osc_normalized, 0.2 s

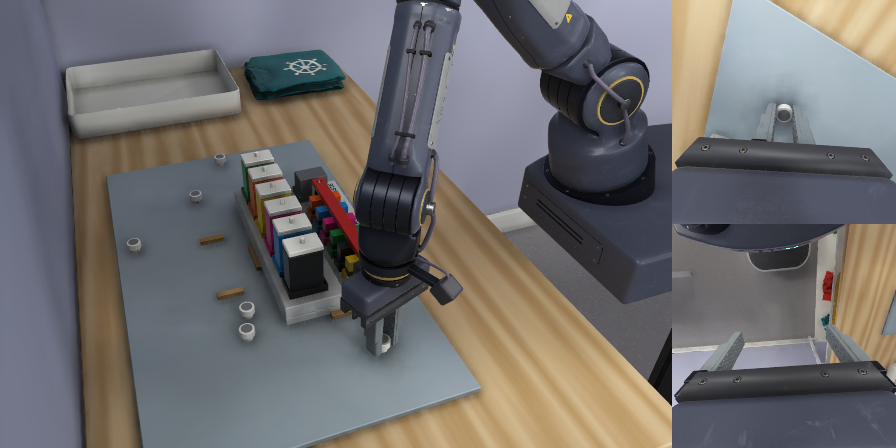R 307 26 381, 0 0 -100, 0 100 0, 110. L -59 562 34, 0 0 -100, -35 94 0, 20. Base. Camera -573 817 644, 76 -28 -59, -35 -94 0

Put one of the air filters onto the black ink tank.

[0.000, 0.000, 0.000, 0.000, 0.000, 0.000, -1.00, 0.056, 0.028, 0.192, 0.000, 0.000, 0.000, 0.82, 0.000, 0.000, 0.000]
